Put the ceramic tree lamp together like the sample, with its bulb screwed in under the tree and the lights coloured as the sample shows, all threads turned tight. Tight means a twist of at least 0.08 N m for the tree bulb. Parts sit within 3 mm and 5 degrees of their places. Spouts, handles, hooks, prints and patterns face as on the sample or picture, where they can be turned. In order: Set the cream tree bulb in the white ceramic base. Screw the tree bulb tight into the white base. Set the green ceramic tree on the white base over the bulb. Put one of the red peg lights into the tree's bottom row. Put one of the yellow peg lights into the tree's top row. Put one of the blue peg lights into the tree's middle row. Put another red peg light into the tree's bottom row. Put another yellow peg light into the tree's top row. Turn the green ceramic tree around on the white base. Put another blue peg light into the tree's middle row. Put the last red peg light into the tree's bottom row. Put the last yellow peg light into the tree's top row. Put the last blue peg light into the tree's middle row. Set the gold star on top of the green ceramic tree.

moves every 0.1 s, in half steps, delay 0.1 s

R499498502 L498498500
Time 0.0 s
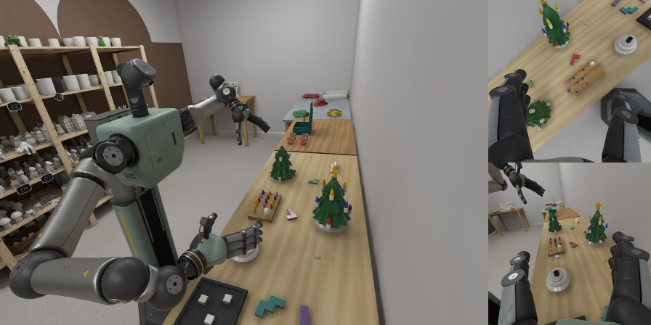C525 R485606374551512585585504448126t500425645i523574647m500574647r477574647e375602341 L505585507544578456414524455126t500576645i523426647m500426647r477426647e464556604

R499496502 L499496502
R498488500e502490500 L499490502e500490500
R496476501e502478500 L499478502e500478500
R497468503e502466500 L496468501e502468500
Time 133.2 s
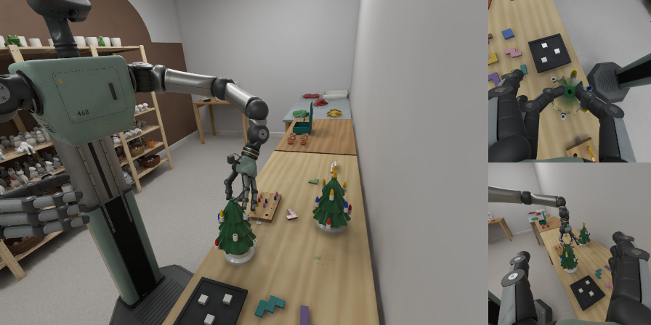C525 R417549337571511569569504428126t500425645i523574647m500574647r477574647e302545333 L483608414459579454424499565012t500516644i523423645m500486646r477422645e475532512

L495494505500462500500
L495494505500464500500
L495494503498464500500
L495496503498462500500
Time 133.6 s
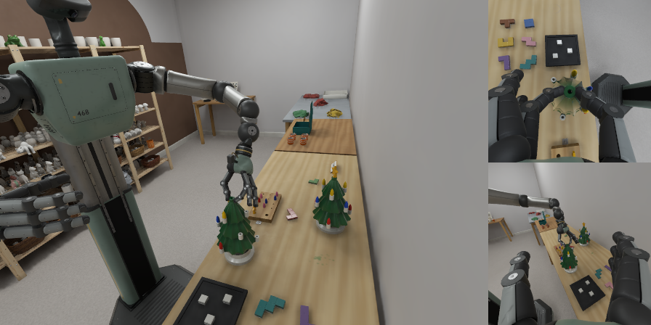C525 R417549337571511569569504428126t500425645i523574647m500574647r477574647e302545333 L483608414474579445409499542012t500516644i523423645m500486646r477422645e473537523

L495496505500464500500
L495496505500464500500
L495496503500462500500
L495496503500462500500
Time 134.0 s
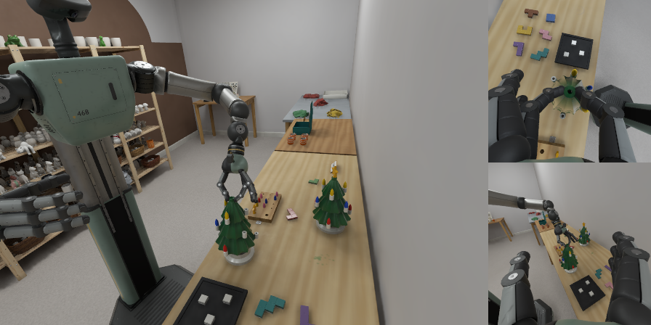C525 R417549337571511569569504428126t500425645i523574647m500574647r477574647e302545333 L483608415490579440401499515012t500516644i523423645m500486646r477422645e470540530

L495496503500466500500e495506512
L495496503498470500500
L496496501498474500500
L497498503500478500500
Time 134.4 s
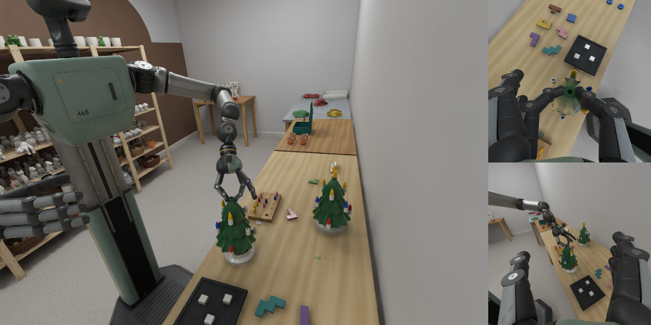C525 R417549337571511569569504428126t500425645i523574647m500574647r477574647e302545333 L482608415506579439401499490012t500516644i523423645m500486646r477422645e469541532

L496496501500484498500
L499494502500486498500e492524494
L496494501500486500500e482548492
L494496501500486500500e470568489
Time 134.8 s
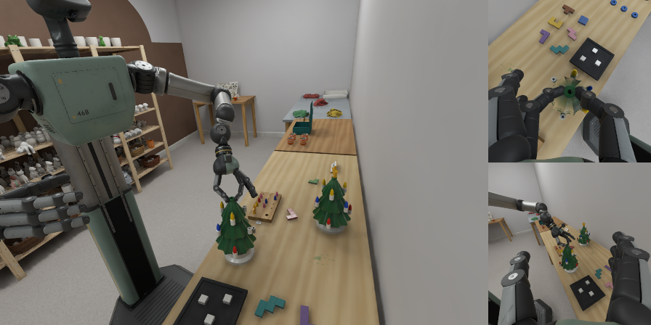C525 R417549337571511569569504428126t500425645i523574647m500574647r477574647e302546333 L482608414514579440403500477012t500516644i523423645m500486646r477422645e467547532

L497496503500482500500e459582485
L497498503500480500500e449590477
L496496501500476500500e434602465
L496494501500472500500e422604449
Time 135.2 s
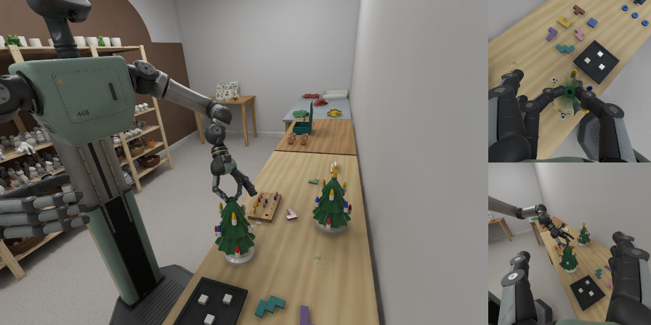C525 R417549337571512569569504428126t500425645i523574647m500574647r477574647e302545333 L481608414522579443407500464012t500516644i523423645m500486646r477422645e455566528

L496494501500468500500e410604435
L498494500500466498500e404592425
L496496501500462498500e408574426
L496496501500462500500e425550438
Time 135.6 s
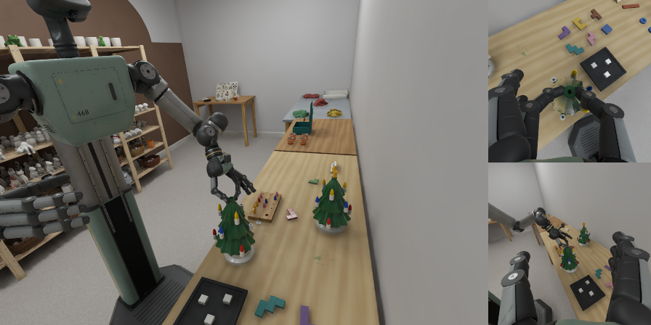C525 R417549337571511569569504428126t500425645i523574647m500574647r477574647e302545333 L481608414535579449417500444012t500516644i523423645m500486646r477422645e435586514

L496494499500462500500e444532454
L496494499501462498500e463518476
L496494499501462498500
L496492499500464500500
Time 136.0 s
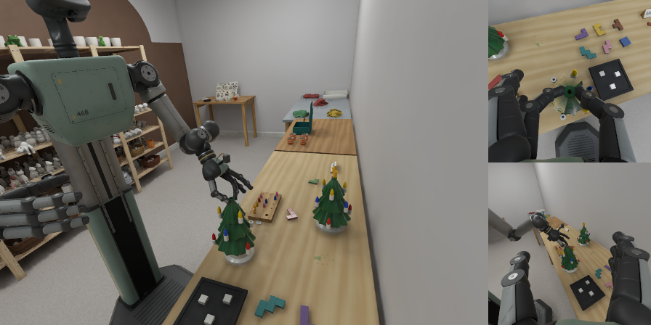C525 R417549337571511569569504428126t500425645i523574647m500574647r477574647e302545333 L481608413548579462437501423012t500516644i523423645m500486646r477422645e427591508

L498492500498466500500
L496496499500468498500
L496496501500474498500
L499496502500480500500
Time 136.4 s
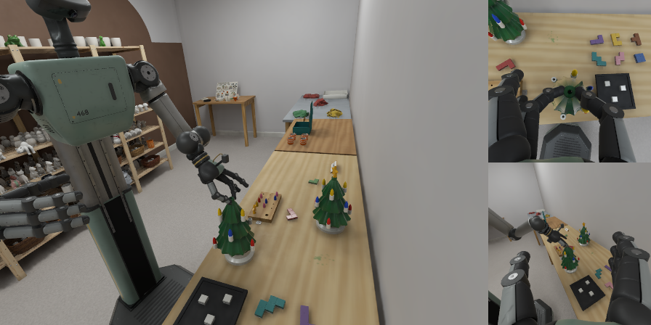C525 R417549337572511569569504428126t500425645i523574647m500574647r477574647e302545333 L480608413556579475458501409012t500516644i523423645m500486646r477422645e432588508

L499496502498484500500
L498494500498490499500
L499496502500494500500
L499496504
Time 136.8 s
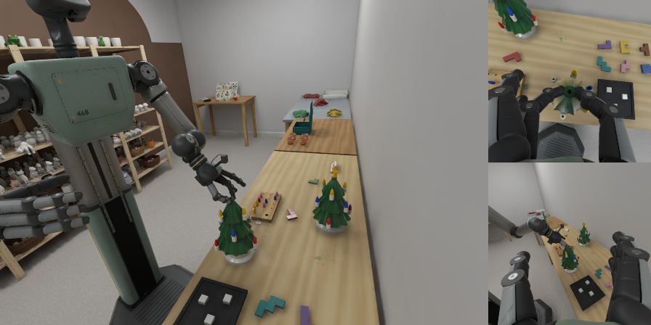C525 R417549337572511569569504428126t500425645i523574647m500574647r477574647e302545333 L481608413559579481468501405012t500516644i523423645m500486646r477422645e434587508

hold
hold
hold
hold
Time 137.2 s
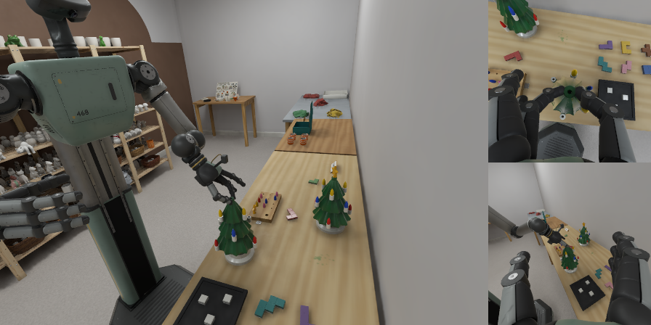C525 R417549337572511569569504428126t500425645i523574647m500574647r477574647e302545333 L481608413558579481468501405012t500516644i523423645m500486646r477422645e434587508

hold
L500496502
hold
hold
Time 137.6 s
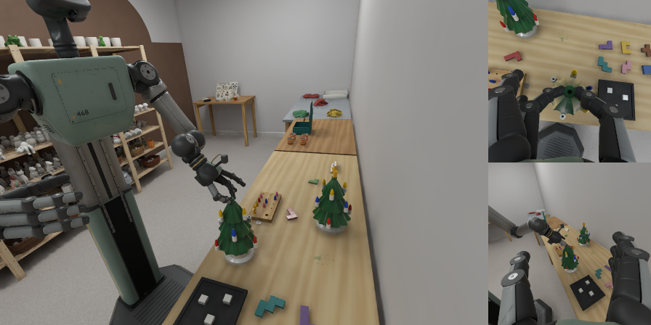C525 R417549337572511569569504428126t500425645i523574647m500574647r477574647e302545333 L481608413558579481468501405012t500516644i523423645m500486646r477422645e434587508

L499500502
L499502502
hold
hold
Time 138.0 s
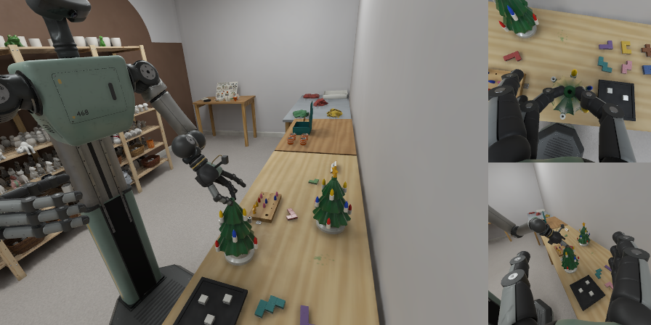C525 R417549337572511569569504428126t500425645i523574647m500574647r477574647e302545333 L481609413558579481468501405012t500516644i523423645m500486646r477422645e435587508

hold
hold
hold
L499498502e510494508
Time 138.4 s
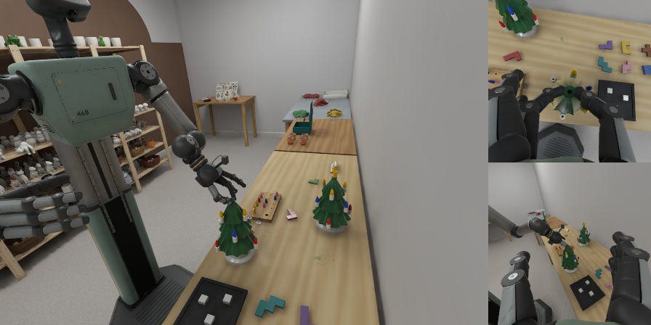C525 R417549337572511569569504428126t500425645i523574647m500574647r477574647e302545333 L481609413558579481468501405012t500516644i523423645m500486646r477422645e435587508

L499498504e513494509
L499498506e507496504
L499498504e504498501
L499498504e504498501
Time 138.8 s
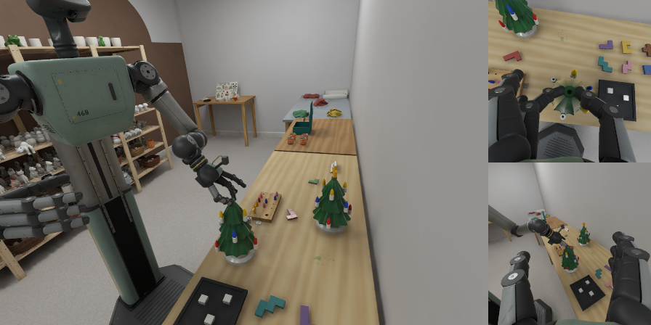C525 R417549337571511569569504428126t500425645i523574647m500574647r477574647e302546333 L481609413558579481468501405012t500516644i523423645m500486646r477422645e436586510

L501500504e504498501
L501498504e502498501
L499498504e502498500
Le502498500
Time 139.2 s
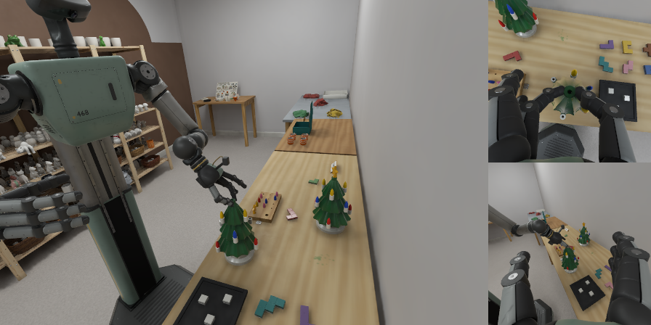C525 R417549337572511569569504428126t500425645i523574647m500574647r477574647e302545333 L482610413558579481468501405012t500516644i523423645m500486646r477422645e437585511

L499498504
L499500504
L499502504
L499504502
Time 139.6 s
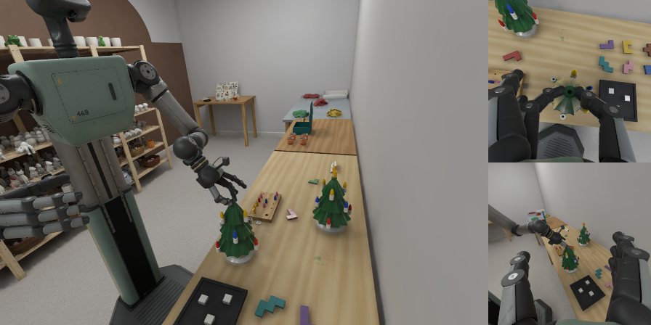C525 R417549337572511569569504428126t500425645i523574647m500574647r477574647e302545333 L482611413558579481468501405012t500516644i523423645m500486646r477422645e437585512

L499506502
L499506502
L497506505
L497506503
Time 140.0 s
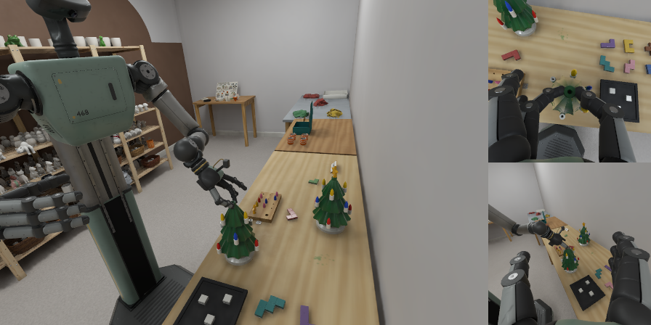C525 R417549337572511569569504428126t500425645i523574647m500574647r477574647e302545333 L482613413559579482468501405012t500516644i523423645m500486646r477422645e438584512

L499506502
L499506504
L499496502
L499496504
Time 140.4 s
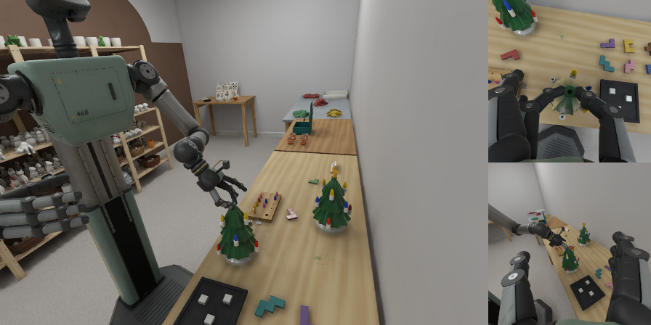C525 R417549337572511569569504428126t500425645i523574647m500574647r477574647e302545333 L482613413559579481468501405012t500516644i523423645m500486646r477422645e439584512

hold
hold
hold
hold
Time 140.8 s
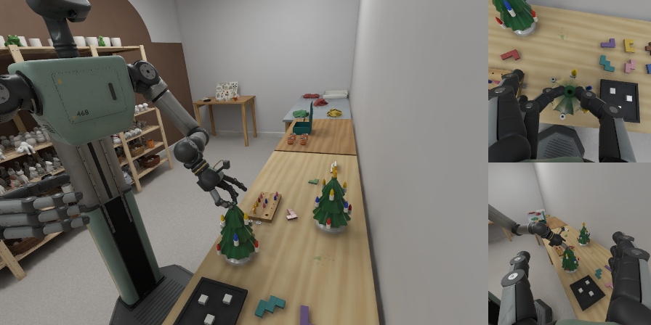C525 R417549337571511569569504428126t500425645i523574647m500574647r477574647e302545333 L482613413559579481468501405012t500516644i523423645m500486646r477422645e438584512

L498498500
L500502498t500483492m500525488
Lt500494498m500509497
Lt500501500m500500501
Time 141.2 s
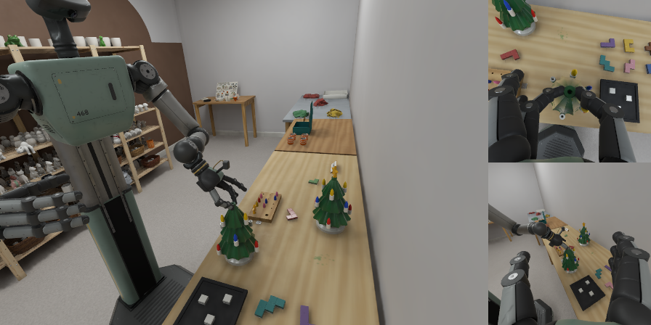C525 R417549337572511569569504428126t500425645i523574647m500574647r477574647e302545333 L482613412559579481468501405012t500516644i523423645m500486646r477422645e439584512

Lm500499500
Lt500501500
Lm500500499
Lt500502499m500498499
Lt500507500i500492496m500492500r500492496
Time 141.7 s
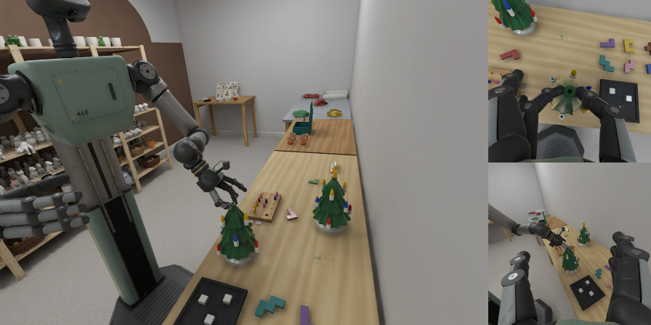C525 R417549337572511569569504428126t500425645i523574647m500574647r477574647e302545333 L482614413559579481468501405017t500518645i523423645m500484646r477422645e439584512

Lt500509500i500486492m500491500r500484491
Lt500505500i500486492m500494500r500483490
Lt500502500i500487492m500498500r500485490
Li500491494r500490492
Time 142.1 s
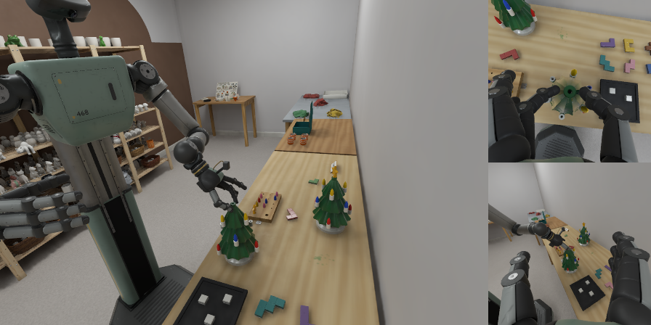C525 R417549337572511569569504428126t500425645i523574647m500574647r477574647e302545333 L482614413559579481468501405031t500525645i523410638m500476646r477407636e439584512

L499496502i500492494r500494495
L493484506i500493494r500496497
L486468510e500500502
L480452519498500500500e500498508
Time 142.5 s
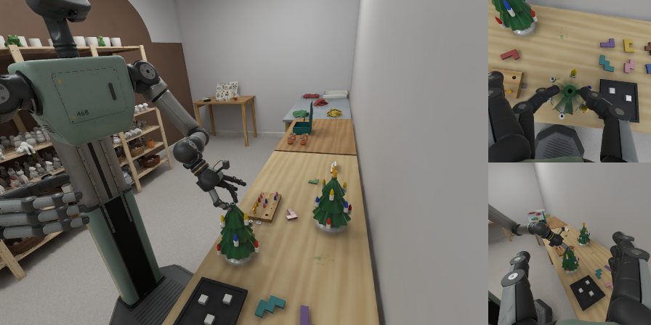C525 R417549337571511569569504428126t500425645i523574647m500574647r477574647e302545333 L481612413558579481468501405032t500525645i523400631m500476646r477398629e438584512

L483446531
L506478552499492502500r500499499
L534516572501486504500
L550536580501484504500
